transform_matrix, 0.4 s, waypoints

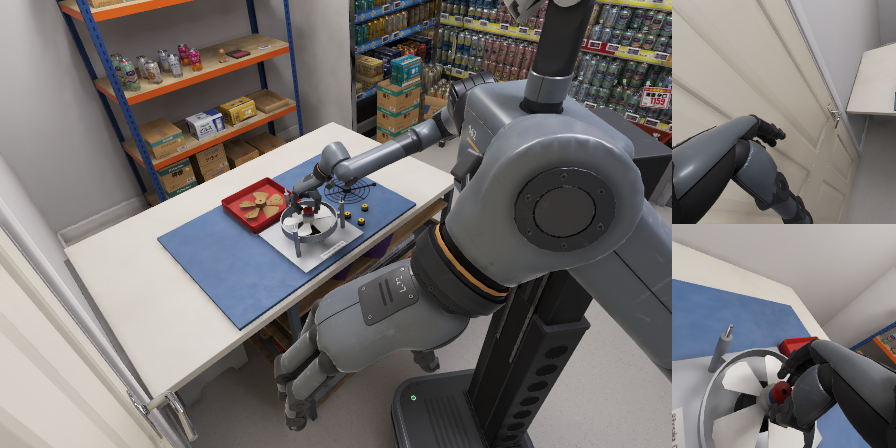R 465 -443 129, -1 1 -100, 95 -30 -1, 36, tips 17 20 123, 26 73 125, 6 73 125, -13 40 66. L 429 416 616, 0 0 -100, -100 0 0, 96, tips 17 13 122, 29 -106 123, 6 -107 125, -18 -107 121. Base. Camera 459 602 946, -6 -76 -65, -99 12 -5
right matrix: 0.297 0.955 -0.008 0.465 0.955 -0.297 0.006 -0.443 0.003 -0.009 -1.000 0.129; gripper: 0.036; thumb: 0.017 0.020 0.123; index: 0.026 0.073 0.125; middle: 0.006 0.073 0.125; ring: -0.013 0.040 0.066
left matrix: 0.000 -1.000 0.000 0.429 -1.000 0.000 -0.001 0.416 0.001 0.000 -1.000 0.616; gripper: 0.096; thumb: 0.017 0.013 0.122; index: 0.029 -0.106 0.123; middle: 0.006 -0.107 0.125; ring: -0.018 -0.107 0.121
base: 0.000 0.000 0.000

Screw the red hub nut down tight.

right matrix: -0.339 0.941 -0.009 0.464 0.941 0.339 0.009 -0.442 0.011 -0.006 -1.000 0.129
left matrix: 0.000 -1.000 0.000 0.429 -1.000 0.000 0.000 0.416 0.000 0.000 -1.000 0.616
